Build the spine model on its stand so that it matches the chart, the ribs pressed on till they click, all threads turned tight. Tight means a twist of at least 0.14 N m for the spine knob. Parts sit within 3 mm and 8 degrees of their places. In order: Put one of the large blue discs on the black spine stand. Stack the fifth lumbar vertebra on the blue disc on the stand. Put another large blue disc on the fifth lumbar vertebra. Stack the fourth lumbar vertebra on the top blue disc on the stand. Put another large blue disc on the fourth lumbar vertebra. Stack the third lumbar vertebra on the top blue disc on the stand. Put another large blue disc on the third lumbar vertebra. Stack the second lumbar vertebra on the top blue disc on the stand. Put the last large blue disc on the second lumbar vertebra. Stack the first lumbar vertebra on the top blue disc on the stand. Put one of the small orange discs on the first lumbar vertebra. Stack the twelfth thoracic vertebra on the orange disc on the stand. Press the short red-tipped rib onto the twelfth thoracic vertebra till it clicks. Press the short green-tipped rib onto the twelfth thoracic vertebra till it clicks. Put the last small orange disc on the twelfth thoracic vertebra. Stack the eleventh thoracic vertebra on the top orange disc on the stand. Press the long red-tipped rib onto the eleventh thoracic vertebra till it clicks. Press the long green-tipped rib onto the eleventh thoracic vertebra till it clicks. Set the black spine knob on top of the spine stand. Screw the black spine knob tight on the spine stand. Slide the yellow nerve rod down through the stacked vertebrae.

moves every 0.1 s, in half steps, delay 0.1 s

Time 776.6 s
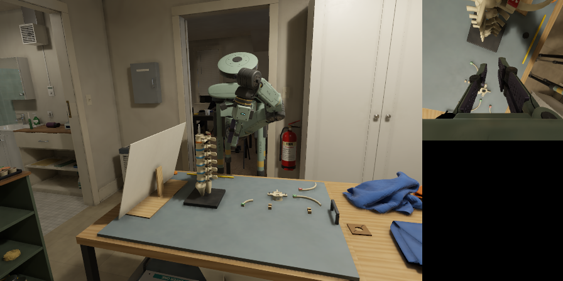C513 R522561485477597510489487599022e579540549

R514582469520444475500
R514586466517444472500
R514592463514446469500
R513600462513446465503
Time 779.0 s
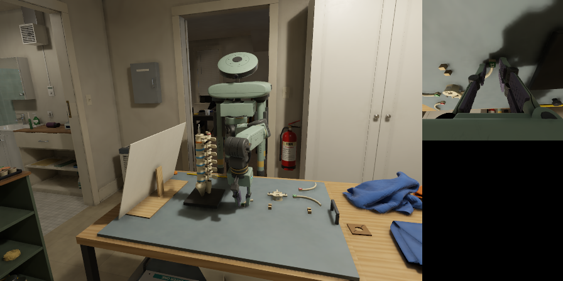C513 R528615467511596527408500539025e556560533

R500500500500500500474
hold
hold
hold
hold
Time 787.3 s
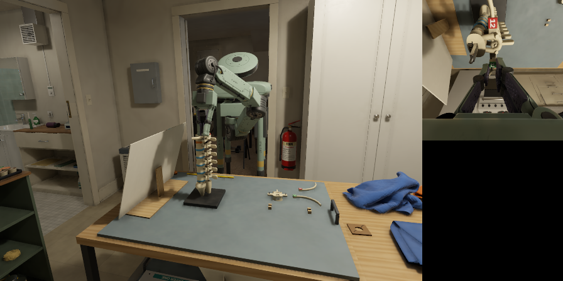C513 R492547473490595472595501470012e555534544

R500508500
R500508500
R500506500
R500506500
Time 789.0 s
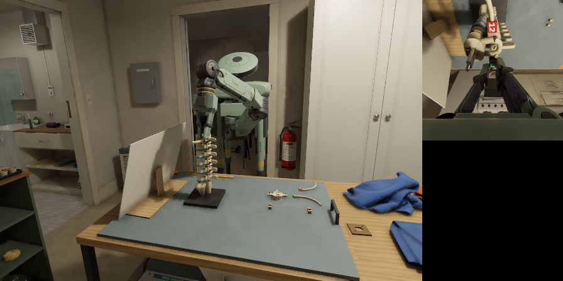C513 R492550473490595471595501470012e558536543

R500534497
R499538496
R499500496501500499500
R499492496501500499500
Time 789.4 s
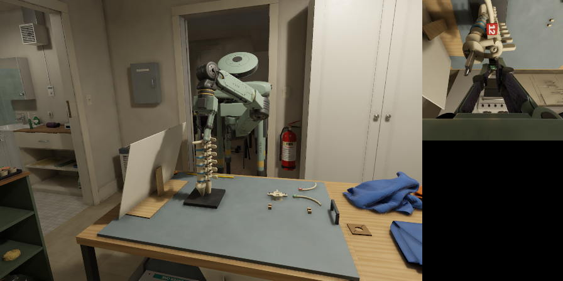C513 R492552473490595471595501469013e558536543

hold
hold
hold
hold
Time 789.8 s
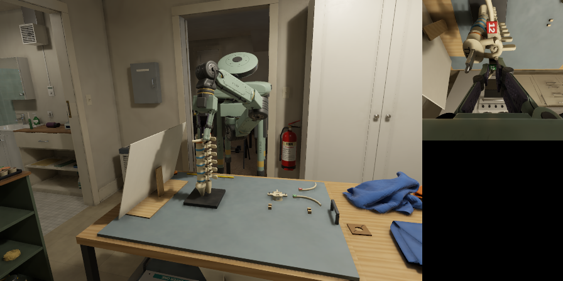C513 R492551473490595472595501469013e558536543

R500498500501496499500
R500498500501494499510
R500498500500496500509
R500500500
hold
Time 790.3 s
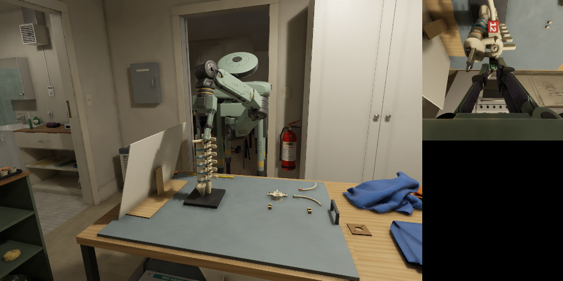C513 R492551473491596472596500472022e557535543

hold
hold
R499476501493500504500
R494450503489502511510
R486428514493504530500
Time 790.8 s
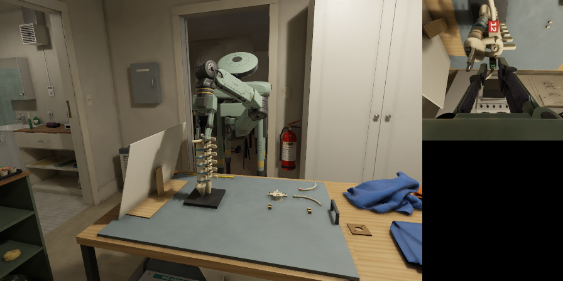C513 R492549473490595470596501472022e557535544

R472424525500508548518
R466422537501512558500
R463428551501518558509
R469450582494526542500
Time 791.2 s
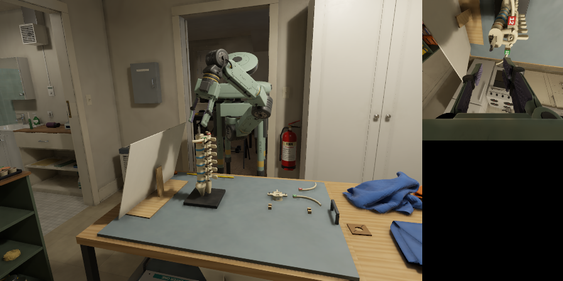C513 R487534478462587469590527467041e564535545

R473476609486532523504
R478502626479536504500
R483520630476536493500
R488532627473534484500
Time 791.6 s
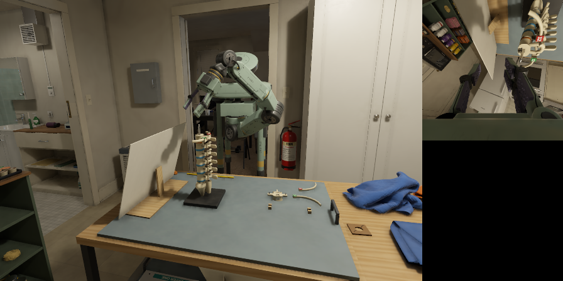C513 R481528502440575472573537443049e579543548

R492538626473534479500
R492544626475534474500
R491550622476534470500
R487560620476532470500
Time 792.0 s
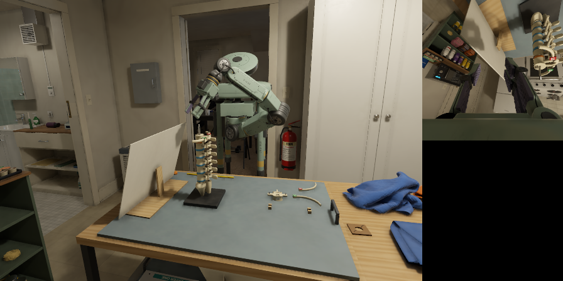C513 R479536528445578470561514422049e584543551

R484566612480530472500
R477578602483526474500
R469592590486524477500e460498477
R459602572489516483500e446512463
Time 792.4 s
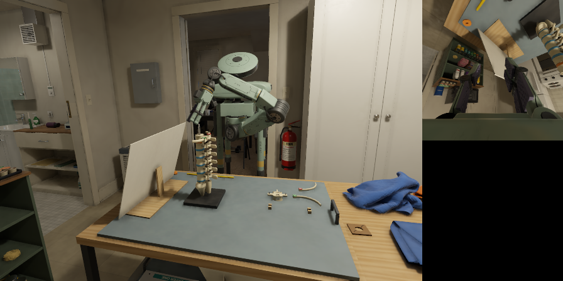C513 R476550550454583468546491411049e581541550

R452608559493512487500e442508464
R448612541497506492500e432522457
R445612527499500496500e428528456
R442616512500496500500e434526464
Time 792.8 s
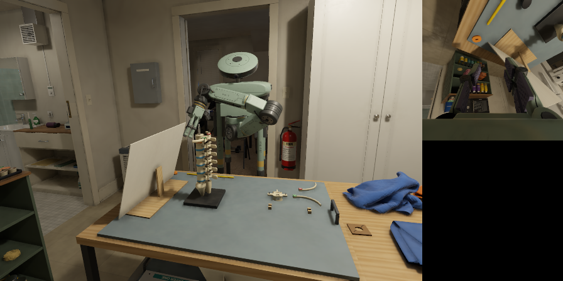C513 R465573561459585466538483409049e567545541

R441614503503494503500e442518476
R439614493504490504500e442522476
R441606486504488507500e445528476
R451586484504490507500
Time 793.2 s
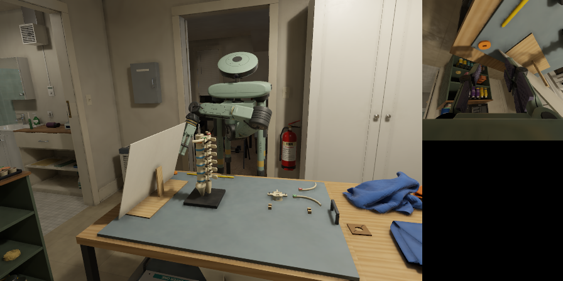C513 R455593561460585466543484411049e557548537

R465562487504492507500
R483532491
hold
hold
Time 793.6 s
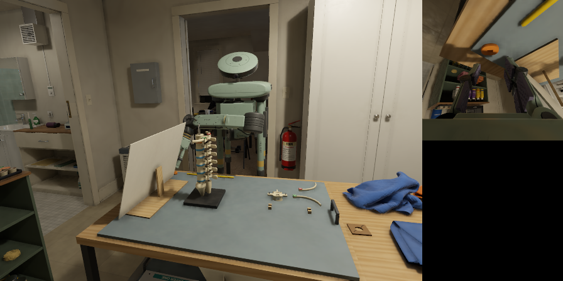C513 R447607559458584465548488413049e550552534

hold
R501518501
R503536506
R503542506
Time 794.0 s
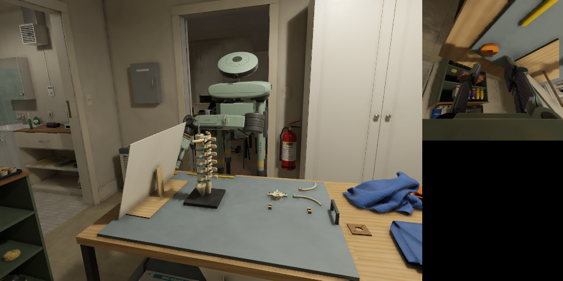C513 R447608559458584465548488413049e550553534

R501536504
R501520501
R501508501
hold
